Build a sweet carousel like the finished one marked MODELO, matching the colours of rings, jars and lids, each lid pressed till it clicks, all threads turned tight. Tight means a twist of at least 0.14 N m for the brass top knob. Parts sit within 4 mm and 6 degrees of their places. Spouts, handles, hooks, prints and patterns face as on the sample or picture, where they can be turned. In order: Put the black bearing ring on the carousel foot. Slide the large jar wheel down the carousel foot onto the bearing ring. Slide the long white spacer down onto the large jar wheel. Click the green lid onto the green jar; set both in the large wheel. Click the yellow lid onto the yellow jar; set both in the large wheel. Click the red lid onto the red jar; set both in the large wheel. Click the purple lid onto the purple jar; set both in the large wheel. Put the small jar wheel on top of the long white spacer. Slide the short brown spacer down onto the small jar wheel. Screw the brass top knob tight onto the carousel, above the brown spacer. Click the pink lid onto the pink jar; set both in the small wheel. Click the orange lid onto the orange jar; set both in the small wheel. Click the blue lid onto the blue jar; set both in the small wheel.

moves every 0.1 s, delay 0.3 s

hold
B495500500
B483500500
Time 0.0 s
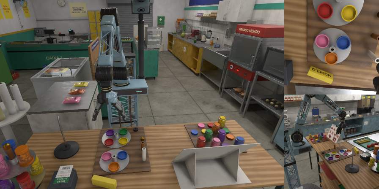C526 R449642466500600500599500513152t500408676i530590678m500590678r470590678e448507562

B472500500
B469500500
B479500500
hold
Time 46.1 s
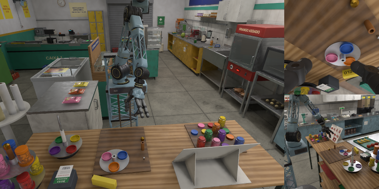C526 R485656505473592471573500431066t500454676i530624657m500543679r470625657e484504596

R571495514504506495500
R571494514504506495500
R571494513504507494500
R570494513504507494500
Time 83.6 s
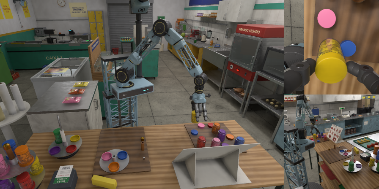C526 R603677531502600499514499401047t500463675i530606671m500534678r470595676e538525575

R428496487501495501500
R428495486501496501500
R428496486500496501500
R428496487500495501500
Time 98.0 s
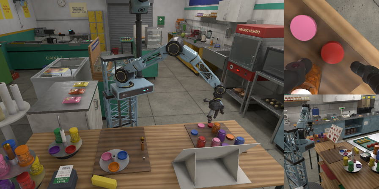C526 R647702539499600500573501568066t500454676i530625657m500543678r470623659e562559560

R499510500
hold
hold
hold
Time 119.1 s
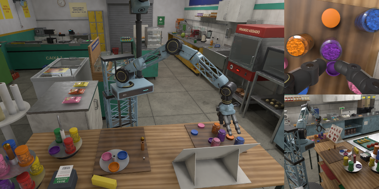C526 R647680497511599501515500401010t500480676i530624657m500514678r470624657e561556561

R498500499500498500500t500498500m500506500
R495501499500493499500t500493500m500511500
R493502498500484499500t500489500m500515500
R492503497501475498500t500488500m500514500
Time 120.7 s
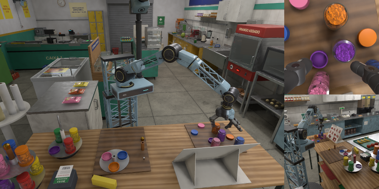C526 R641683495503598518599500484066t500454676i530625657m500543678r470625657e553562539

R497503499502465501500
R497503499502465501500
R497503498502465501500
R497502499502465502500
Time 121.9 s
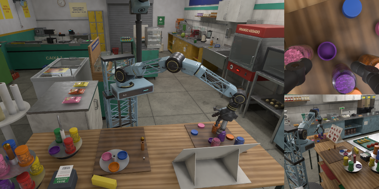C526 R636687493472596505517500598066t500454676i530625657m500544678r470625657e559577536

R495502500499465502500
R494502500499466502500
R493503500499470502500
R492502499499478501500
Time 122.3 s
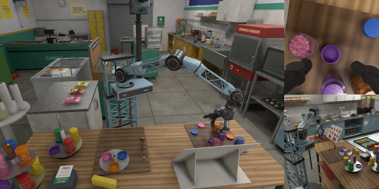C526 R634688493470595489468500595066t500454676i530625657m500544678r470625657e559573539

R493502499499487500500
R496501499500495500500
hold
hold
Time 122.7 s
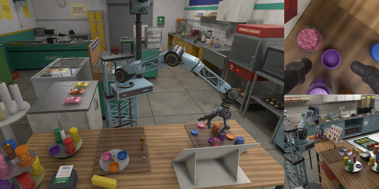C526 R632689493473594479440500580066t500454676i530625657m500544678r470625657e557567540

R500500500500500500500
R500501500
R500507500
R501515500
R500527500
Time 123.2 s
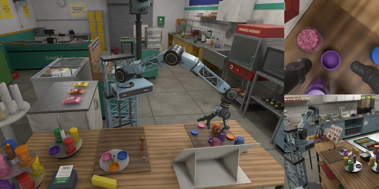C526 R631689493473594479438500579066t500454676i530625657m500544678r470625657e556566540

R500536500
R499540500
R500537500
R499527500
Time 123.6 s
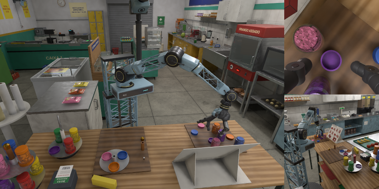C526 R632697493473594479438500579066t500454676i530625657m500544678r470625657e558572539

R500517500
R500508500
R500506500
R499504500
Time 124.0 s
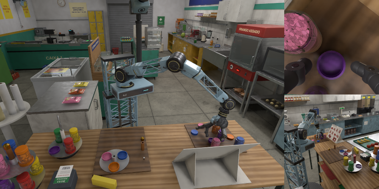C526 R631710493473594479438500579066t500454676i530625657m500544678r470625657e561578538

hold
hold
hold
hold
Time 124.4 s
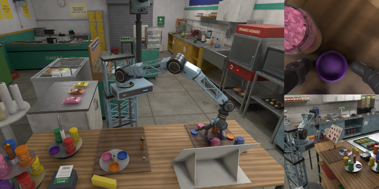C526 R632713493473594479438500579066t500454676i530625657m500544678r470625657e561580538

hold
R500500500
R500501500
R500502500
R500500500
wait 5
R499499500t500501500m500499500
Rt500504500m500496500
Rt500505500m500495500
Rt500505500m500495500
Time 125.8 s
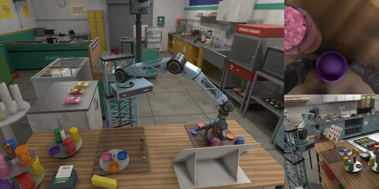C526 R632713493473594479438500579066t500454676i530625657m500544678r470625657e561580538

Rt500505500m500495500
Rt500505500m500495500
Rt500501500m500499500
Rt500505499i500499501m500493499r500498502
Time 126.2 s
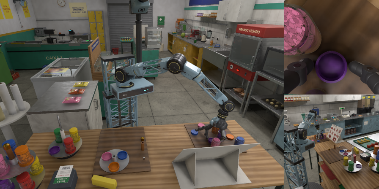C526 R631713493473594479438500578059t500458676i530625657m500540678r470625657e561580538

Rt500508498i500495504m500488497r500493506
Rt500510498i500491508m500485497
Rm500487497r500493506
Rt500509498i500492506m500487497r500492506
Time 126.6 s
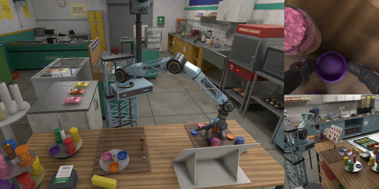C526 R631713493473594479438500579051t500461676i530624657m500535678r470624657e561580538

R500499500i500492506m500488497r500492506
Ri500492506r500492506
Rt500508499i500492505m500489498r500492505
R500495500i500495503r500492505
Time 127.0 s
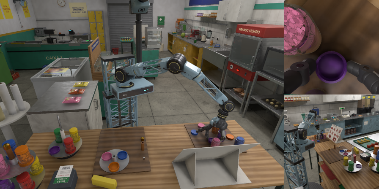C526 R631713493473594479438500579048t500462676i530614666m500534678r470615665e561580538

R500487500t500507499i500498501r500495503
R498479501501501499500i500497502m500489498r500495503
R496477503502503497500t500506499i500496502m500490498r500496502
R490480509505505494500m500491498
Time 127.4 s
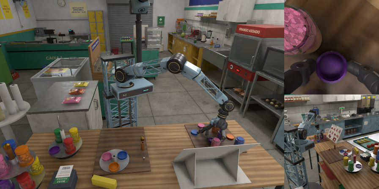C526 R632711493473594479438500578048t500463676i530606671m500535678r470605672e561579538

R482488518508508490500t500505499i500499500
R475493523510511486500i500498501m500492498r500498501
R472497525511513483500
R470498522511514481500r500499500
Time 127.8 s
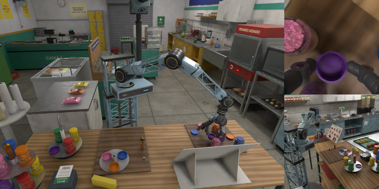C526 R628703496480597486443500582049t500463676i530602673m500535678r470601674e554568536

R466500517511514480500i500499500
R464499509510514480500e446471475
R464500502509513481500i500499500m500491498r500498501e447479475
R467500497507512482500t500506499i500497501r500497501
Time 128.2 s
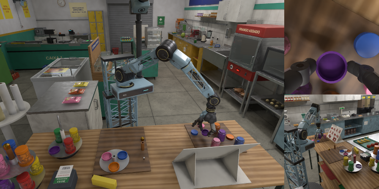C526 R619703505500600499458501591049t500463676i530601674m500535678r470599674e541556530

R470502494506510483500
R472501491505510484500
R473501490504510485500
R474501490503509485500
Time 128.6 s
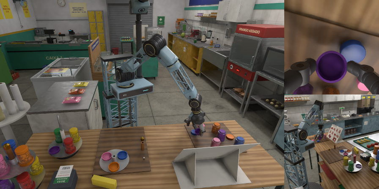C526 R606703506526596506475501597049t500463676i530598675m500535678r470597675e521546522

R475501490503509484500
R475502489502509484500
R474503489502510484500
R473504489501510483500e439528469
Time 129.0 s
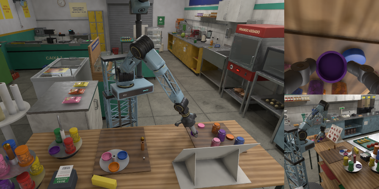C526 R596703502546589505488501599049t500463676i530597675m500535678r470596675e501547510

R468505487500511482500e438531472
R463507486500510482500e437534476
R463508487500508486500e440534481
R470508490500505492500
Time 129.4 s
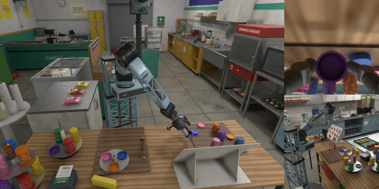C526 R585704497564576498502500600049t500463676i530597675m500535678r470596675e477555498

R482505494500502496500
R493503498
hold
hold
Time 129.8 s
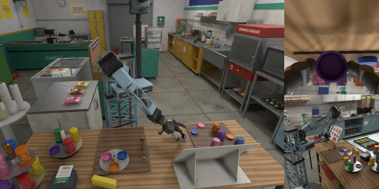C526 R572707493576565491512500599049t500463676i530597675m500535678r470596675e454568490

hold
R500504500503500500500
R499508499506500499500
R499511499508500498500
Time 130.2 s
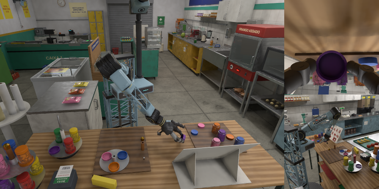C526 R571707492576565491512499599048t500463676i530597675m500535678r470596675e452569490

R499509498508500497500
R499505500
R499502499502500499500
hold
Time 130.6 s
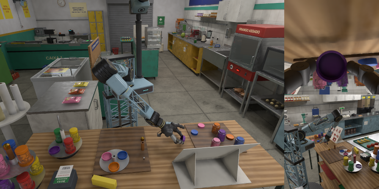C526 R571710492577564496512491599048t500463676i530597675m500535678r470596675e446575488

hold
hold
hold
R500501501t500505499i500501500r500501500
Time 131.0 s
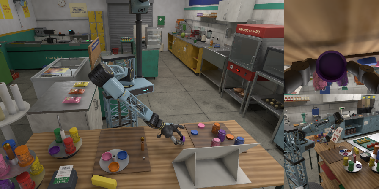C526 R571711492578563499512488599048t500463676i530597675m500535678r470596675e440582486

R500502500
R500503500
R500503500
hold
R500502500
